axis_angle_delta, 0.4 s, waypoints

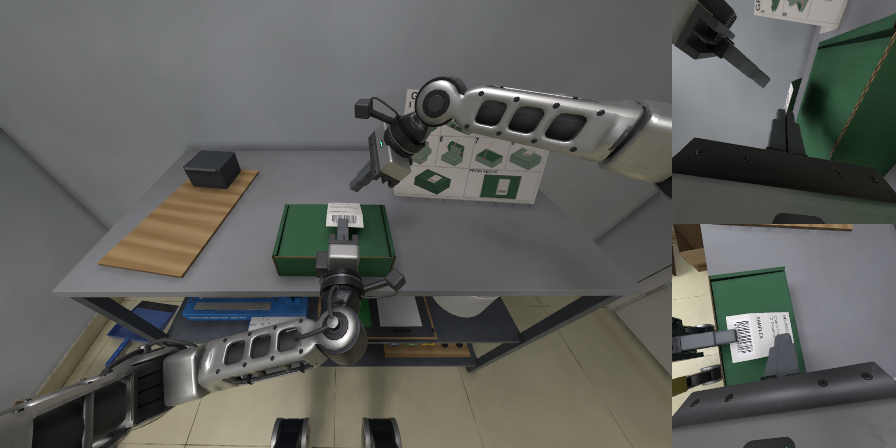R 513 -44 170, 18 52 -83, 98 -1 20, 0. L 433 -14 125, 100 -3 -2, -2 2 -100, 0. Base. Head 0 46. Camera 120 0 452, 70 0 -72, 0 -100 0

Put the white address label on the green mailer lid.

right position: 0.0 0.0 0.0; gripper: 0.1
left position: -0.5 -0.1 -0.1; rotation: -0.64 -0.52 0.56 1.7; gripper: 0.0
base: 0.0 0.0 0.0
head: 0.1 -0.1
